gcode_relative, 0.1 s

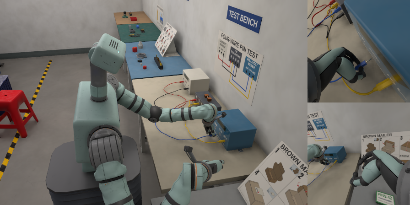R 419 -251 1055, 12 78 -61, 99 -15 0, 17, tips 14 19 90, 14 60 91, 6 37 62. L 617 110 850, 28 -39 -88, 6 -90 43, 2, tips 15 -27 91, 16 -46 91, 6 -37 53. Base. Camera 97 -833 1709, 16 84 -52, 98 -20 -1

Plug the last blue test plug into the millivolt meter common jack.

T1 G91 G1 X0.0 Y0.0 Z0.0 A0.0 B0.0 C0.0 S17.4
T2 G91 G1 X4.0 Y0.2 Z-0.2 A0.1 B0.0 C-0.1 S0.0
T2 M100 (thumb) 0.4 -1.0 -1.0
T2 M100 (index) 0.4 1.1 -0.7
